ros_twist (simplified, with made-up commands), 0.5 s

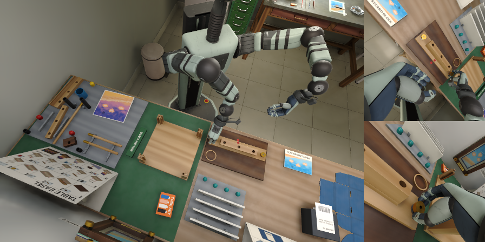R 463 -113 47, 0 0 -100, 66 -75 0, 23, tips 11 20 105, 20 56 106, 5 55 105, -8 34 51. L 474 141 244, -32 -91 -27, -39 -14 91, 20, tips 12 -23 105, 18 -55 105, 3 -55 105, -10 -56 102. Base. Camera 687 -414 962, -38 17 -91, 34 94 3

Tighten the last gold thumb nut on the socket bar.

right_twist: {linear: {x: 0.001, y: 0.003, z: -0.003}, angular: {x: 0.01, y: 0.01, z: 1.85}}
right_gripper: {position: 0.025}
right_thumb: {thumb_x: 0.003, thumb_y: 0.005, thumb_z: 0.000}
right_index: {index_x: 0.000, index_y: -0.005, index_z: 0.000}
right_middle: {middle_x: 0.000, middle_y: 0.000, middle_z: 0.002}
right_ring: {ring_x: 0.000, ring_y: 0.000, ring_z: 0.009}
left_twist: {linear: {x: 0.000, y: -0.001, z: 0.000}, angular: {x: 0.00, y: 0.00, z: 0.00}}
left_gripper: {position: 0.019}
left_thumb: {thumb_x: 0.000, thumb_y: 0.000, thumb_z: 0.000}
left_index: {index_x: 0.000, index_y: 0.000, index_z: 0.000}
left_middle: {middle_x: 0.000, middle_y: 0.000, middle_z: 0.000}
left_ring: {ring_x: 0.000, ring_y: 0.000, ring_z: 0.000}
cmd_vel: {linear: {x: 0.000, y: 0.000}, angular: {z: 0.000}}
